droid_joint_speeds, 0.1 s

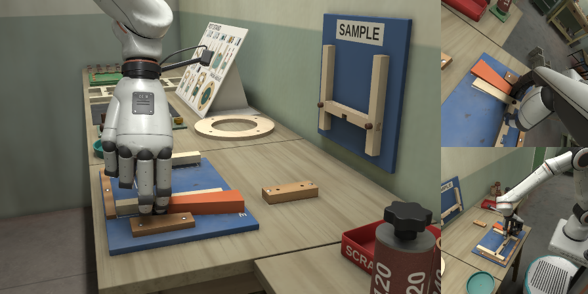R joints -34 21 112 -36 77 115, 454 217 38, -6 27 -96, -12 -96 -27, 54, tips 22 29 176, 34 103 178, 9 104 178, -14 57 94, -30 56 85. Torso joints 501. Base. Camera 392 -500 362, 24 91 -33, 97 -26 -2

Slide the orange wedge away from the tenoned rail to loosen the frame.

[0.05, 0.09, -0.14, -0.03, 0.05, -0.07, 0.61, 0.000, 0.000, 0.000, 0.000, 0.000, 0.000, 0.000, 0.000, 0.000, 0.000, 0.000, 0.000, 0.000, 0.000, 0.000, 0.000, 0.000, 0.000, 0.00]
